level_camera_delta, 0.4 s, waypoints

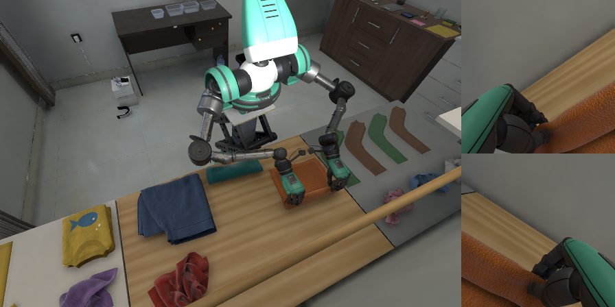R 299 873 411, 21 94 -28, 34 -34 -88, 3, tips 15 36 125, 21 55 127, 3 53 128, -13 49 123, -28 49 109. L 469 871 470, 3 93 -36, -34 35 88, 4, tips 15 -33 125, 22 -52 126, 1 -51 126, -13 -48 122, -27 -49 109. Base. Camera 1738, 1 80 61, 100 -1 0

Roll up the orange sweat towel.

R489508529472500489497t505538481i498477489m502485492r500499499l500500500 L490509529472500490496t505459481i496524489m503512493r500501499l500500500 B500500500
